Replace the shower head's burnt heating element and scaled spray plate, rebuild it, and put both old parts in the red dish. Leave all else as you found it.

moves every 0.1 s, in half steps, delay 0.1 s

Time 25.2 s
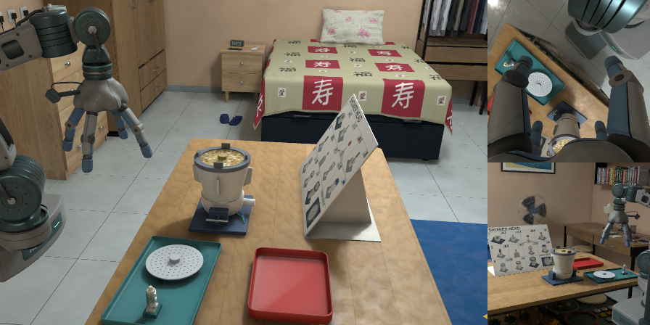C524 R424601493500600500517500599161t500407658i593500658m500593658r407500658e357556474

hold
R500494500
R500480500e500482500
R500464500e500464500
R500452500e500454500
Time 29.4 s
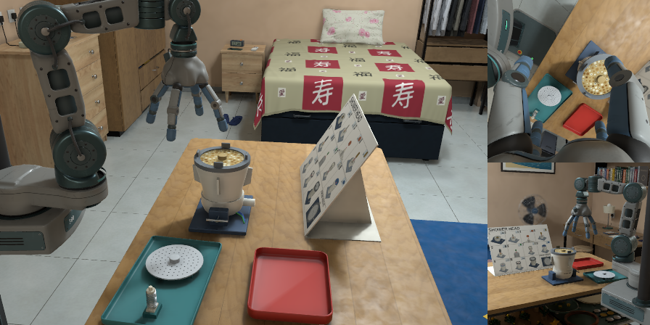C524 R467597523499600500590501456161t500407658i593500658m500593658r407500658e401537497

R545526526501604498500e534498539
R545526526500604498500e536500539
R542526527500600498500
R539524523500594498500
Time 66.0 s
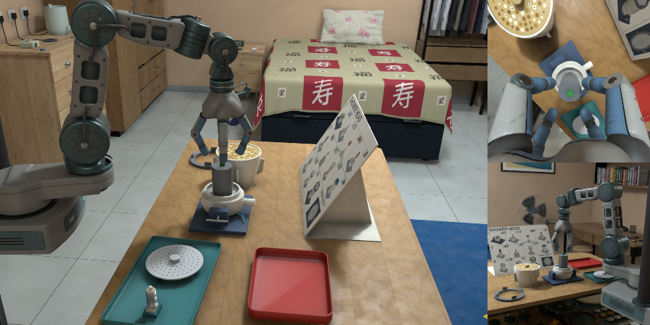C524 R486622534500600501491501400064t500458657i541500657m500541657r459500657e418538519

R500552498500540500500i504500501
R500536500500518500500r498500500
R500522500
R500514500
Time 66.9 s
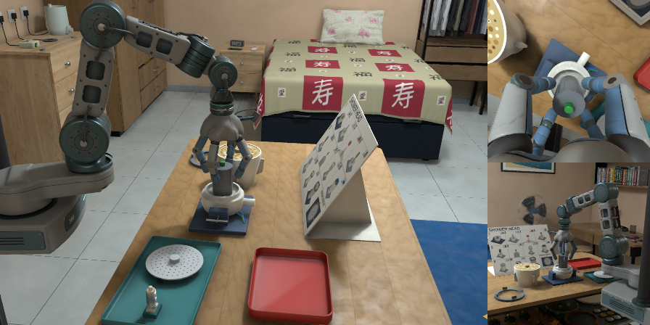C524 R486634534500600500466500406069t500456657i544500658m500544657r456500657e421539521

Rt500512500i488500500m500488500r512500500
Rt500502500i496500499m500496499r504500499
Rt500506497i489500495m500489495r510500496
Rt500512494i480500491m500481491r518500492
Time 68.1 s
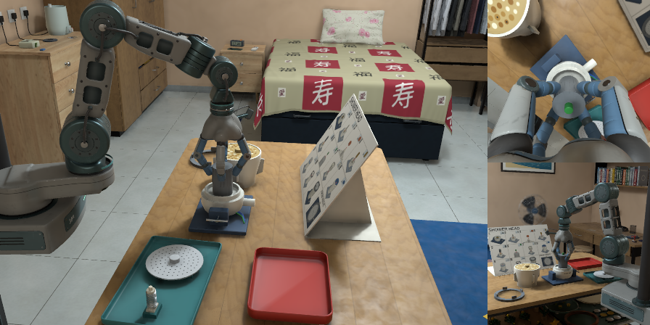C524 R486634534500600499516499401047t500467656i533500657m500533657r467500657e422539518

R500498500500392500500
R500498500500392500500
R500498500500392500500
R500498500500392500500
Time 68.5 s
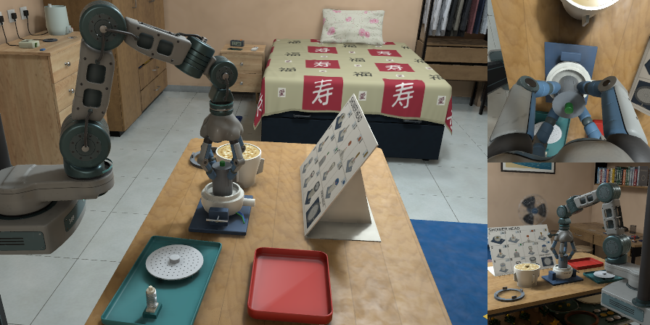C524 R486634534500600500582499442047t500467656i533500657m500533657r467500657e423539514

R500498500500392500500
R500498500500392500500
R500498500500394500500
R500498500500394500500
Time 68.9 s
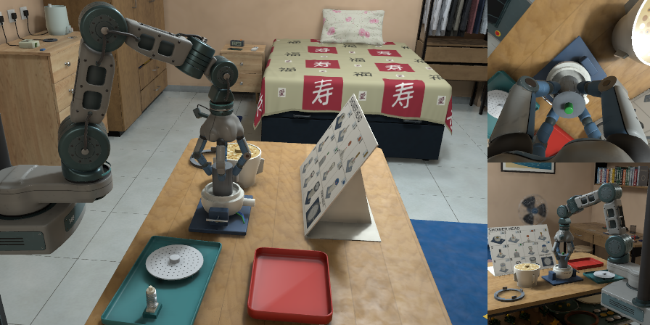C524 R486633534501600500598499518047t500467656i533500657m500533657r467500657e424539511

R500498500498392500500
R500498500498392500500
R500498500500392500500
R500498500500392500500
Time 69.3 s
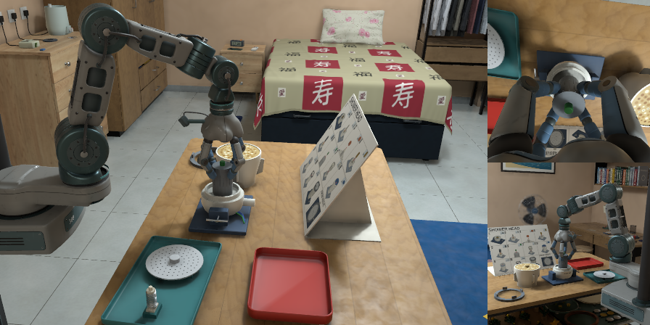C524 R486633534500600500557500582047t500467656i533500657m500533657r467500657e425540508

R500498500500394500500
R500498500500394500500
R500498500500392500500
R500498500500392498500
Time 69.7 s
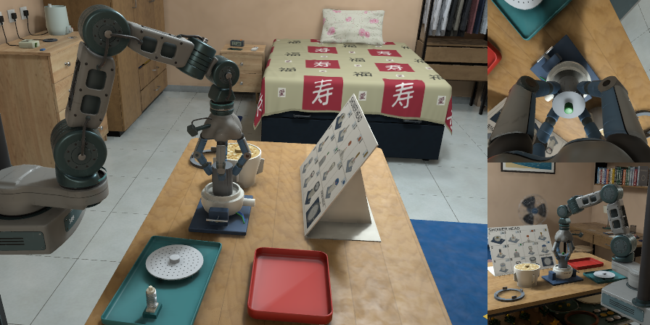C524 R486633534500600500482500598047t500467656i533500657m500533657r467500657e426540506

R500498500500406498500
R500498500500430500500
R500498500500456500500
hold
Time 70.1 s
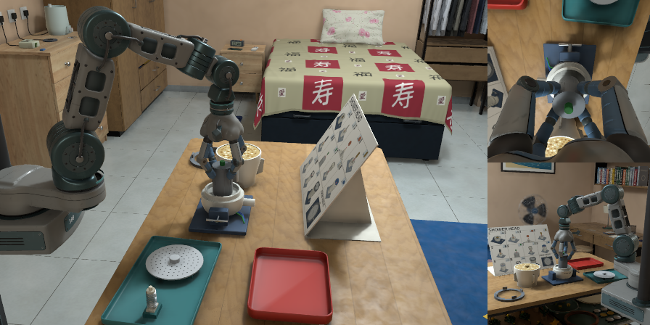C524 R486633534500600500429500570047t500467656i533500657m500533657r467500657e426541504

hold
hold
Rt500506498i489500496m500489496r510500496
R500498500500502500500t500499500i499500500m500499500r499500500
R500498500500506500500t500498500i502500500m500502500r498500500
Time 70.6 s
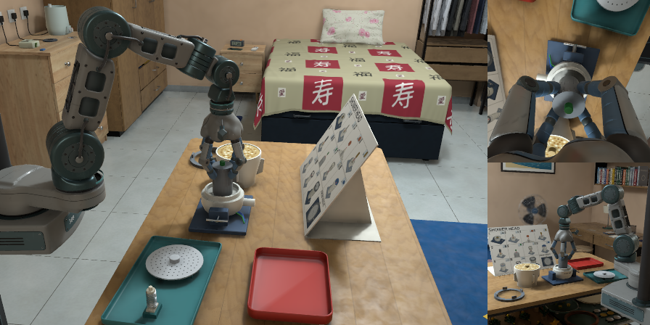C524 R486633534500600500426500567049t500466656i534500657m500534657r466500657e426541504

R500498500500512500500t500496500i504500500m500504500r496500500
R500498500500530500500t500493500i507500500m500507500r493500500
R498500500500552500500i508500500m500507500r493500500
R498500500500578500500i505500500
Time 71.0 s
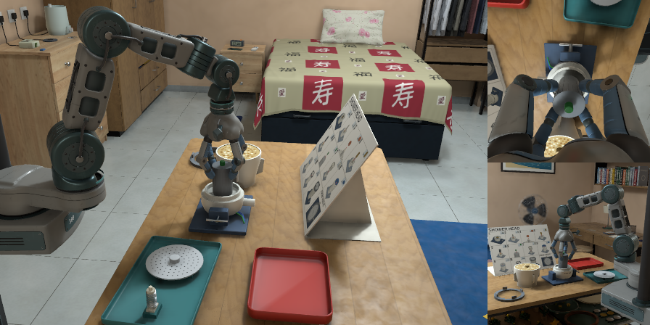C524 R486633534500600500443500582062t500459657i541500657m500540657r460500657e425540505

R500500500500596500500t500498500
R500500500500604500500t500499501r499500501
R500500500500606500500
R500500500500606500500
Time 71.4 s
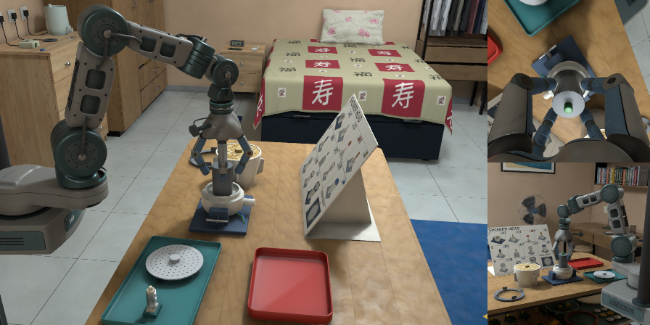C524 R486633534501600500512500599067t500457657i543500657m500543657r457500657e424540507

R500502500500606502500
R500500500500606500500
R500500498500606500500
R500500500502606500500
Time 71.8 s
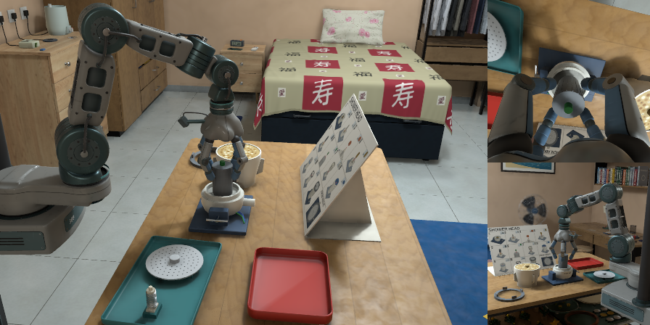C524 R486633534500600500579500562067t500457658i543500657m500543657r457500658e424539510

R500500500502604500500
R500500500500604500500
R500500500500606500500
R500500500500606500500
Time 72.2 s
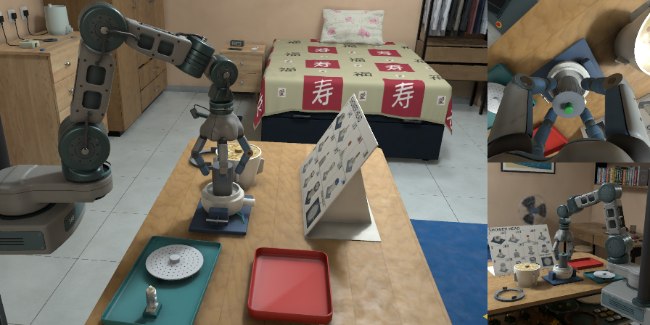C524 R486633534501600500599499489067t500457658i543500657m500543657r457500658e423539513

R500498498500606500500e498498507
R500498500502606500500
R500500500502606500500
R500500500500604500500
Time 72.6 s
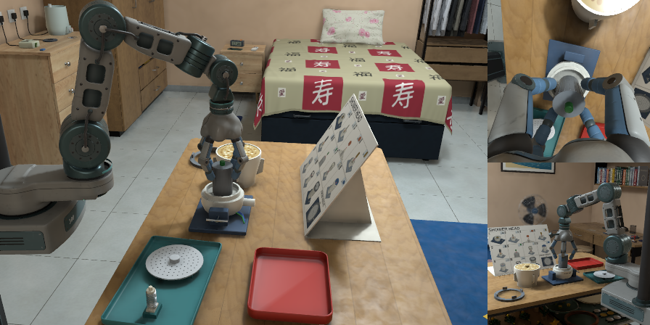C524 R486633534500600500563500422067t500457658i543500657m500543657r457500658e422538515

R500500500500604500500
R500500500500606500500
R500500500500602500500
R500500500500582500500
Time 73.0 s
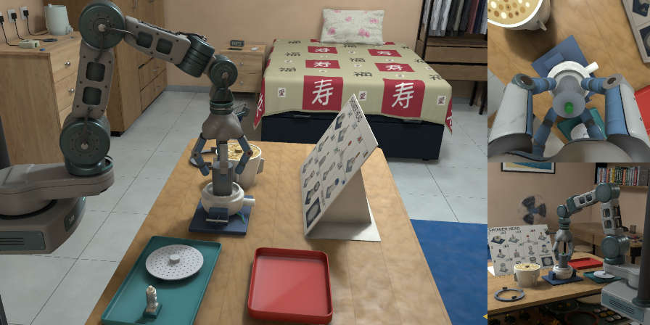C524 R486633534500600500492500400067t500457658i543500657m500543657r457500658e422538519

R500500500500558500500
R500500498500530500500
hold
hold
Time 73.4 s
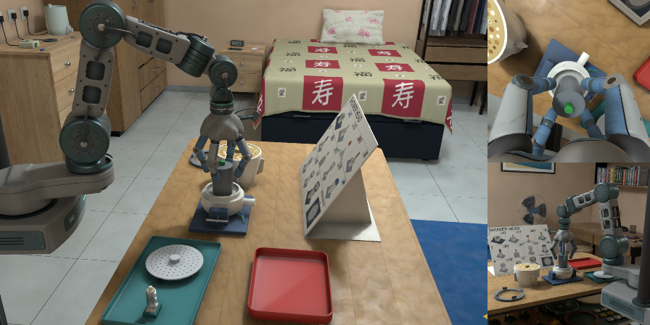C524 R486633534500600500465500406067t500457658i543500657m500543657r457500658e421539520

Rt500506500i495500501m500495501r507500500
Rt500512500i489500501m500489501r513500500
Rt500512500i488500500m500489500r512500500
Rt500503499i496500499m500496499r504500499
Rt500506497i491500496m500492496r510500496
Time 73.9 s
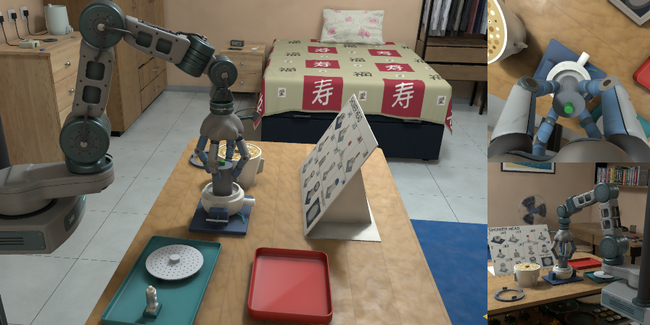C524 R486633534500600500466500406050t500466658i535500658m500535658r466500658e421538520

R500500500t500511495i482500493m500483493r518500492
R500498500500496500500t500515494i478500491m500479491r523500490
R500498500500478500500m500480492r522500491
R500498500500452500500t500513495
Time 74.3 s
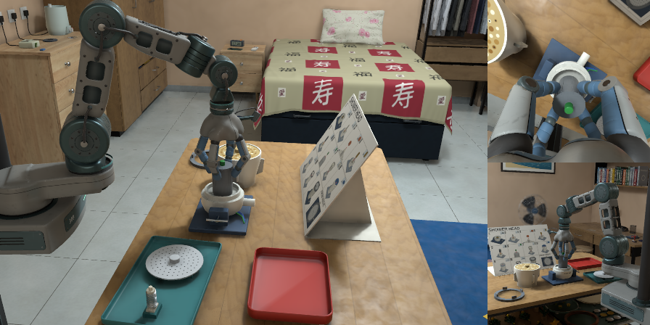C524 R486633534500600500469500405048t500467657i534500657m500533657r467500657e421539520

R500496500500424498500
R500496500500404500500
R500496500500394500500
R500496500500392500500
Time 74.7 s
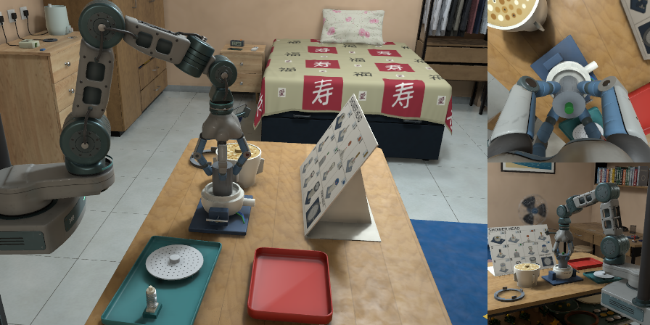C524 R486633534500600499526499403048t500467657i534500657m500533657r467500657e422538517

R500496500500392500500
R500496500500392500500
R500496500500392500500
R500496500500394500500
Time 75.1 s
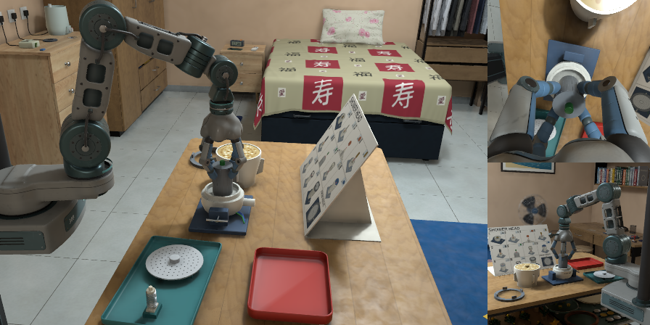C524 R486633534501600500587499451048t500467657i534500657m500533657r467500657e423539514

R500496500500394500500
R500496500500392500500
R500498500500392500500
R500498502500392500500
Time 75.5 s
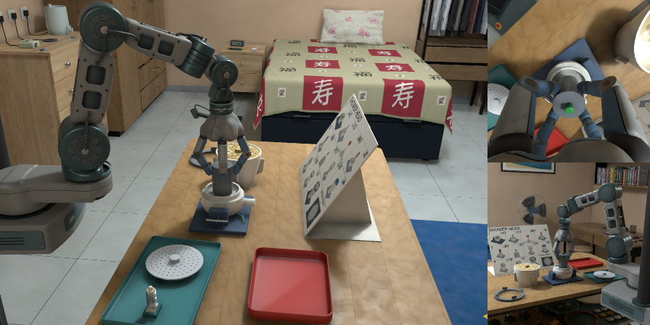C524 R486633534501600500596499527048t500467657i534500657m500533657r467500657e424539511

R500496500500392500500
R500496500498392500500
R498496500498394500500
R498496500500394500500
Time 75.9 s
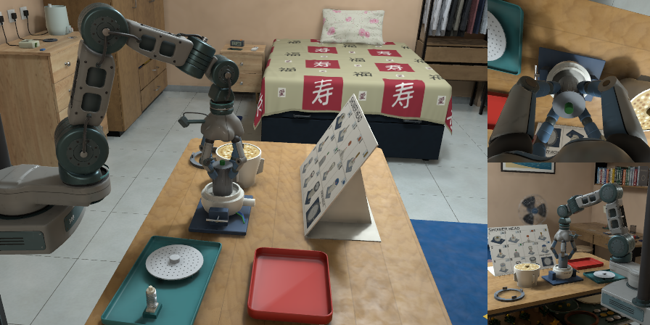C524 R486633534500600500549500587048t500467657i534500657m500533657r467500657e425539508

R498496500500392500500
R498496500500392498500
R498496500500392500500
R498496500500396500500
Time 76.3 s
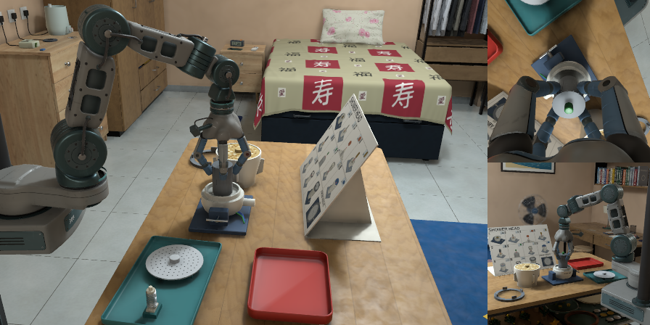C524 R486633534500600500472500596048t500467657i533500657m500533657r467500657e425540506

R500498500500418500500i480499491r522499490
R498496500500442498500i479499491r522499490
R498496500500470498500i479499491r522499490
R500498500500490500500i480499491r522499490
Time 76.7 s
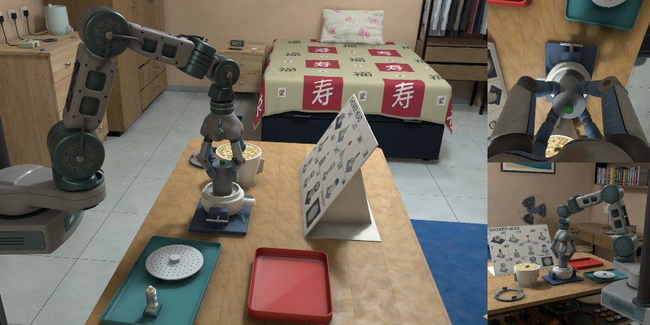C524 R486633534500600500427500568048t500467657i533500657m500533657r467500657e425540505

Ri480499491r522499490
Ri480499491m499481492r522499490
Ri479499491m499481492r521499490
Ri479499491m499481492r521499490
R498496500i479498491r521498490
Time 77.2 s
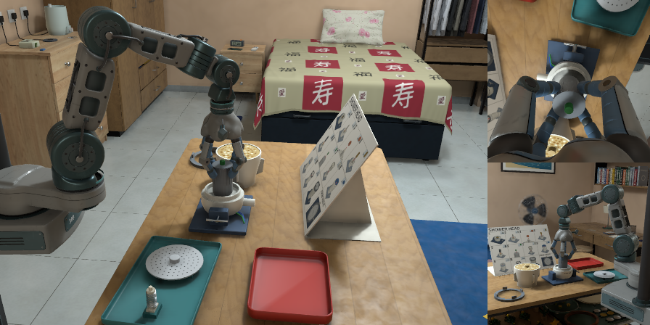C524 R486633534500600500426500567048t500467657i534500657m500533657r467500657e426540505

Ri479498492r521498491
Ri480498492m499481493r522498491
Ri480498492m499481493r522498491
Ri480498492m499481493r522498491
Ri479498491m499481492r522498490
Ri479498491m499481492r522498490
Rt500507498i489499496m500490497r511499496
R498496500500502500500t500501500i501500500m500500501r500500501
R498496500500504500500t500498500i502500500m500502500r498500500
R498496500500506500500t500496500i504500500m500504500r496500500
R498498500500520500500t500493500i507500500m500507500r492500500
R500500500500542500500t500492500m500507500
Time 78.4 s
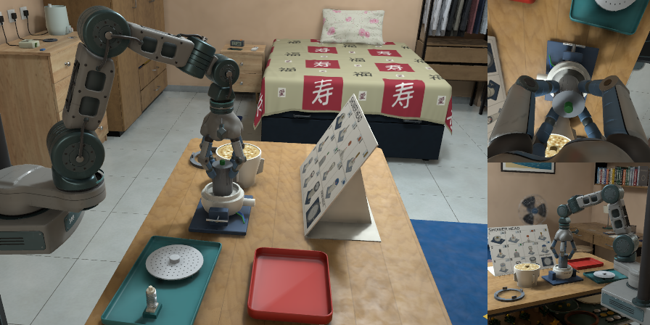C524 R486632534500600500428500570055t500463657i537500657m500536657r464500657e425540505

R500500500500566500500t500495500
R500500500500588500500
R500500498500602500500
R501500498500606500500m500501500
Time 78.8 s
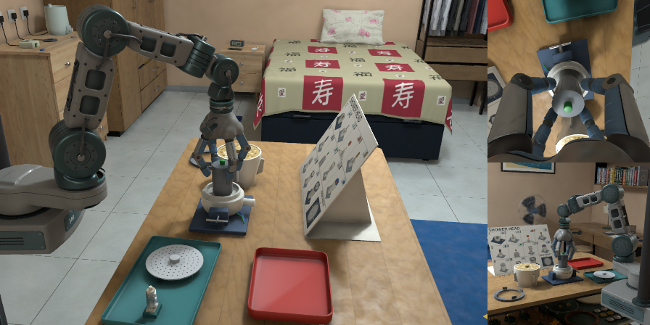C524 R486632534500600500474500596067t500457657i542500657m500542657r458500658e425540506

R502500500500606500500i501500500
R500500500500606500500
R500500500500606500500
R500500500502606500500e499500504
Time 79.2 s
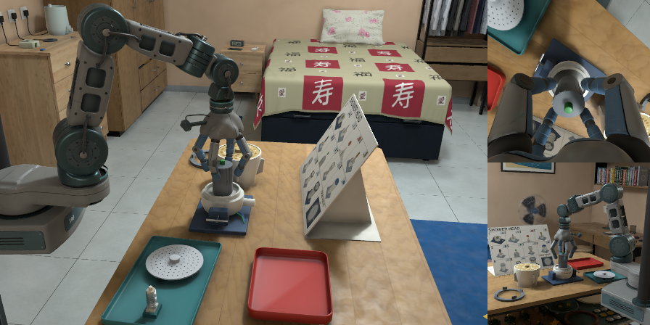C524 R486632534500600500549500587067t500457657i543500657m500543657r458500658e424539509

R500500500502604500500
R500500498500604500500
R500500500500606502500
R500500502500606502500
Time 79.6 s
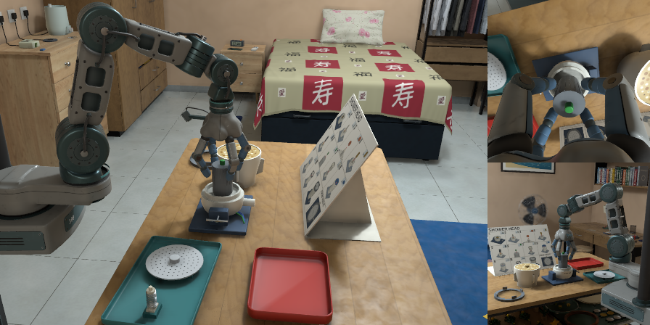C524 R486632534501600500596500528067t500457657i543500657m500543657r458500658e423539511

R500500500502606500500
R500500500500606500500
R500498500500606500500
R500500500500604500500
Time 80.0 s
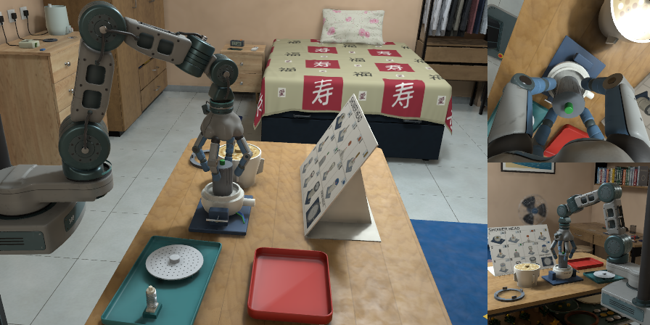C524 R486632534500600500588500452067t500457657i543500657m500543657r458500658e423539514

R500500498500604500500
R498500499500606500500
R500500500500606500500
R500500500500606500500
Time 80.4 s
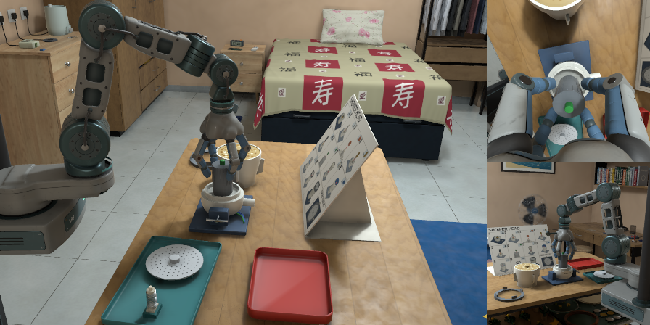C524 R486632534500600500529500404067t500457657i543500657m500543657r458500658e421538518

R500498500500592500500
R500498500500570498500
R500500500500542498500
R500500500500518500500
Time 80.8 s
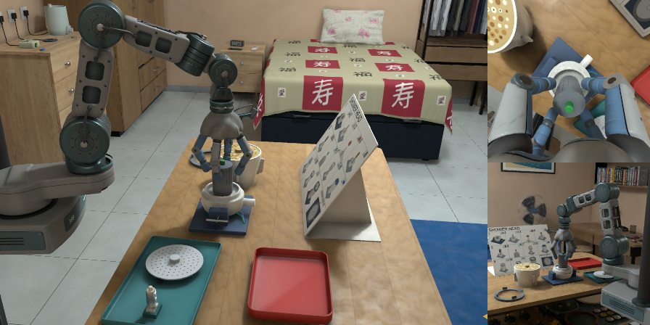C524 R486632534501600500470500405067t500457657i543500657m500543657r458500658e420538520

R500500500
hold
hold
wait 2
R500502500
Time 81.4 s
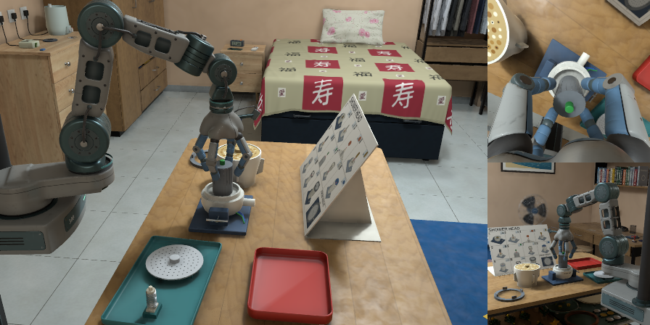C524 R486632534500600500466500406067t500457657i543500657m500543657r458500658e421538521

hold
hold
hold
Rt500511500i489500500m500489500r512500500
hold
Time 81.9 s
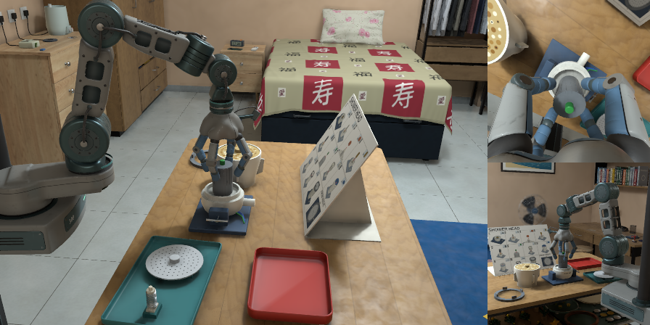C524 R486633534500600500466500406063t500459657i541500657m500541657r460500658e421538521

Rt500511500i489500500m500489500r511500499
Rt500504500i499500500m500499500r502500499
Rt500502499i495500498m500495498r507500498
Rt500508496i486500494m500485494r516500494
Rt500514494i477500490m500477490r524500490
Rt500514494i477500490m500477490r524500489
R500498500500488500500i477500491
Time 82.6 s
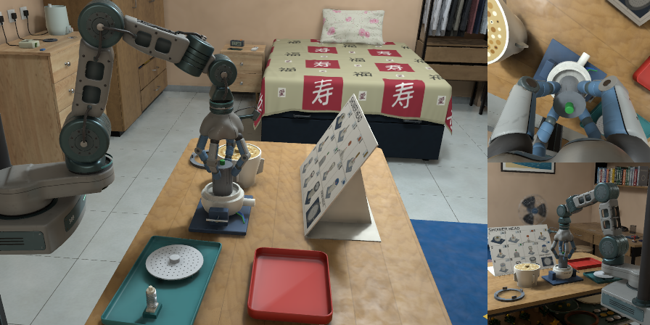C524 R486633534500600500466500406048t500467657i534500657m500534657r468500657e421538521

R500498500500466500500r523500490
R500498498500438500500t500513495
R500498498500412500500
R500498500500398500500
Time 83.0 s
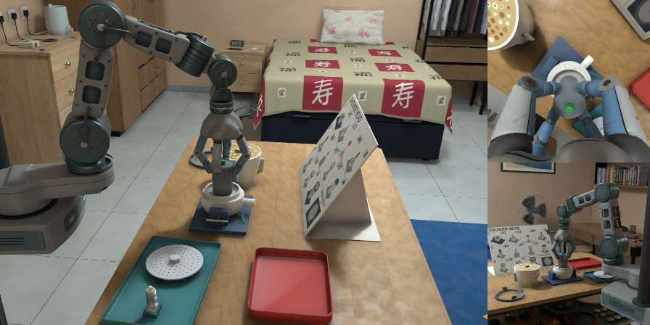C524 R486633534500600500498500400047t500468656i534500657m500534657r468500657e421538519

R500498500500394500500
R500498500500392500500
R500498500500392500500
R502498500500392500500e508502475
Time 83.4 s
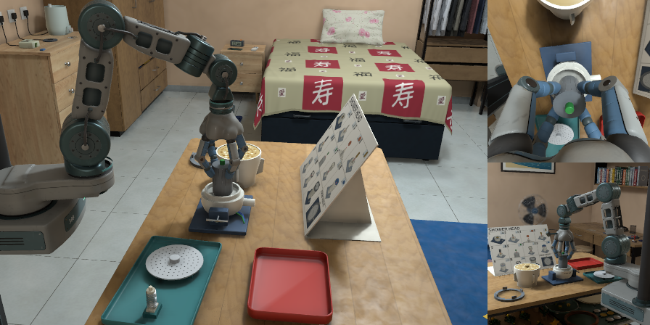C524 R486633534500600500569500428047t500468656i534500657m500534657r468500657e422538515

R502498500500392500500
R500498500500392500500
R500498500500394500500
R500498500500394500500
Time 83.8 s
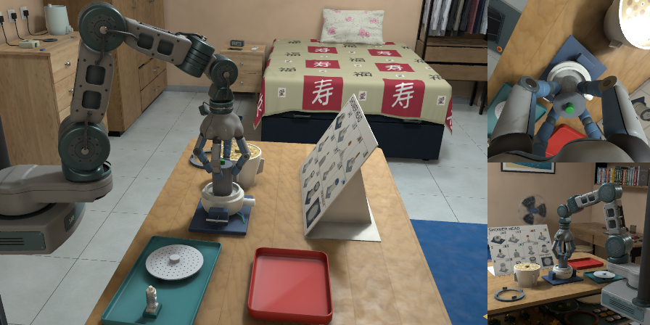C524 R486632534500600500600500498047t500468656i534500657m500534657r468500657e423539511

R500498502500392500500
R500498502500392500500
R500498502500392500500
R500498502500392500500
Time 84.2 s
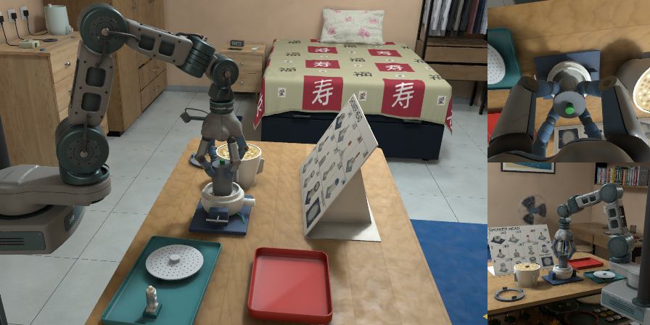C524 R486632534500600500572500569047t500468656i534500657m500534657r468500657e424539508

R500498502500392500500
R499498502500392500500
R498498500500392498500
R498498500500394498500
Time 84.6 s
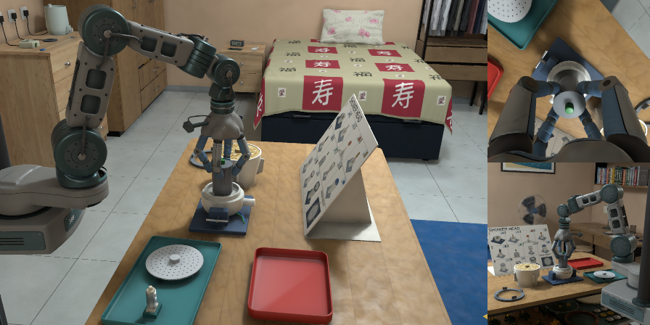C524 R486632534500600500501500600047t500468656i534500657m500534657r468500657e425540506

R498496500500394500500
R498494500500406500500
R498494500500428500500
R500496500500456500500
